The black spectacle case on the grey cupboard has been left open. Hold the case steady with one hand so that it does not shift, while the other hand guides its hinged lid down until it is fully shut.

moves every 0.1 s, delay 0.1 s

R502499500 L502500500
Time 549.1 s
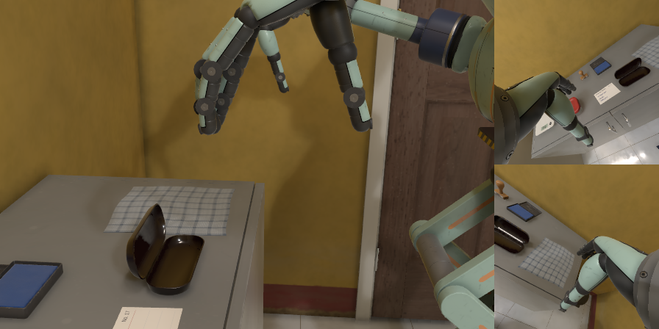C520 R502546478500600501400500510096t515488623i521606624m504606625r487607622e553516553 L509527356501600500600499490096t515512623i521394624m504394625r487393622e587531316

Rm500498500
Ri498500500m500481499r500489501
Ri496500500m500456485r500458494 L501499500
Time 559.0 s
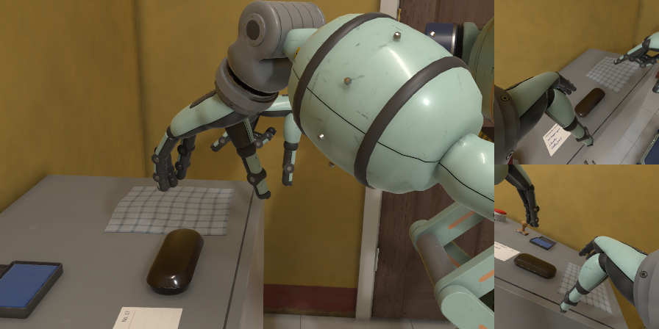C520 R503569445457589484410458509073t515486622i516607623m506543574r490540566e542535532 L492559401510598520589500454096t515512623i521395624m504394625r487393622e566544327

Ri499499500
hold
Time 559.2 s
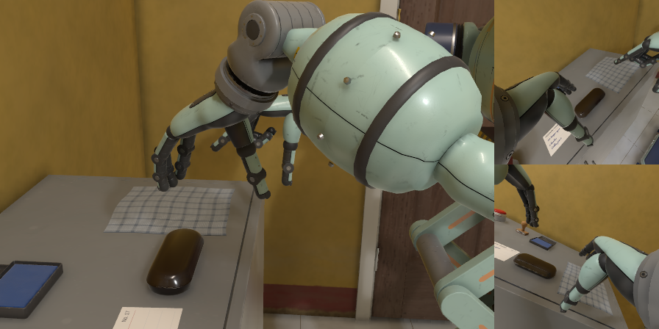C520 R503569445457589484410457509073t515487622i515606623m506543574r490540566e542535532 L492559401510598520589500454096t515512623i521395624m504394625r487393622e566544327

hold
hold
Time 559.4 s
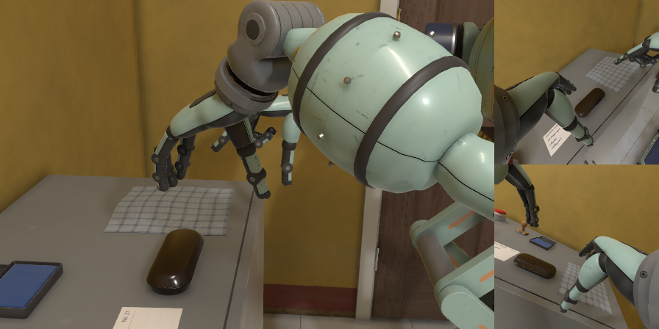C520 R503569445457589484410457509072t515487622i515606623m506543574r490540566e542535532 L492559401510598520589500454096t515512623i521395624m504394625r487393622e566544327

hold
hold
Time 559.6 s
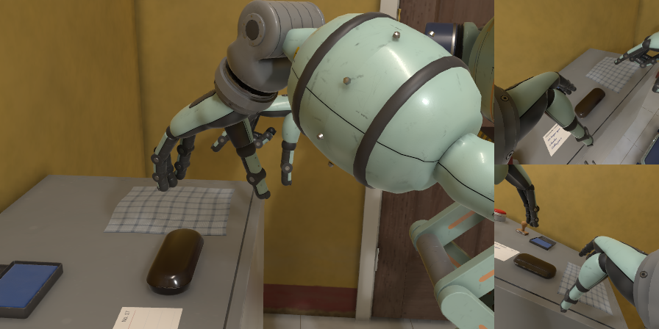C520 R503569445457589484410457509072t515487622i515606623m506543574r490540566e542535532 L492559401510598520589500454096t515512623i521395624m504394625r487393622e566544327

hold
hold
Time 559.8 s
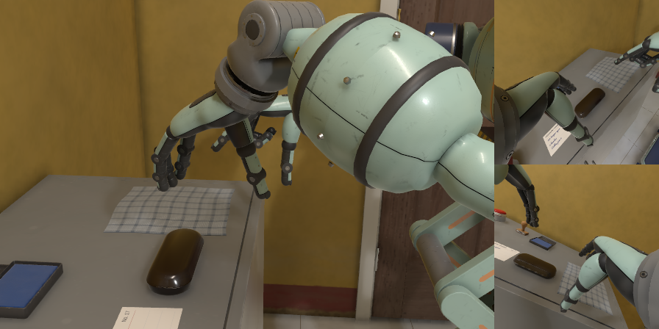C520 R503569445457589484410457509072t515487622i515606623m506543574r490540566e542535532 L492559401510598520589500454096t515512623i521395624m504394625r487393622e566544327

hold
hold
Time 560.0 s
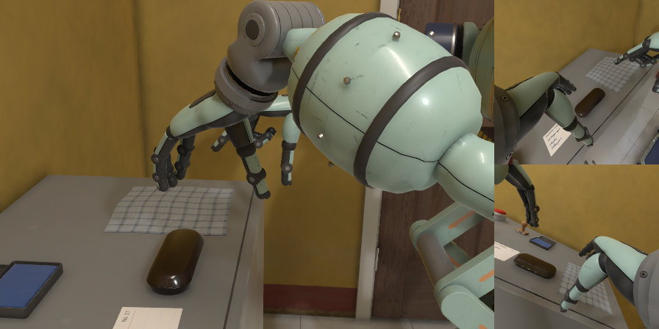C520 R503569445457589484410457509072t515487622i515606623m506543574r490540566e542535532 L492559401510598520589500454096t515512623i521395624m504394625r487393622e566544327

hold
hold
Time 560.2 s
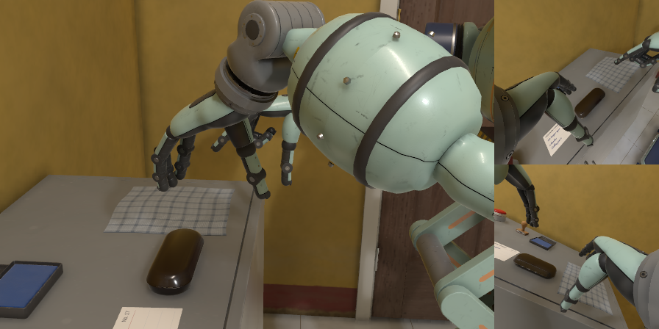C520 R503569445457589484410457509072t515487622i515606623m506543574r490540566e542535532 L492559401510598520589500454096t515512623i521395624m504394625r487393622e566544327

done
